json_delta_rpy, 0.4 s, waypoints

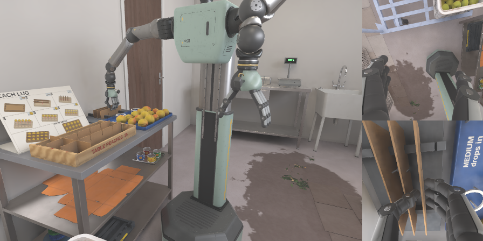R 95 -773 69, 1 -4 -100, -26 96 -4, 9, tips 0 -14 145, 23 13 147, 0 12 147, -23 12 146. L 431 364 256, 0 0 -100, 0 -100 0, 126, tips 0 76 145, 23 -74 147, 0 -74 147, -23 -74 147. Base. Camera 1071 576 421, -79 -56 -27, -58 81 2

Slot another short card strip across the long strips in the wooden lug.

{"right": {"position": {"x": 0.4, "y": 0.2, "z": 0.4}, "rotation": {"roll": 0.0, "pitch": 0.1, "yaw": 0.1}, "grip": 0.00, "thumb": {"thumb_x": 0.0, "thumb_y": 6.9, "thumb_z": 0.0}, "index": {"index_x": 0.0, "index_y": -8.3, "index_z": -0.9}, "middle": {"middle_x": 0.0, "middle_y": -7.0, "middle_z": -0.4}, "ring": {"ring_x": 0.0, "ring_y": -7.1, "ring_z": 0.1}}, "left": {"rotation": {"roll": -0.1, "pitch": -0.1, "yaw": 0.0}}}
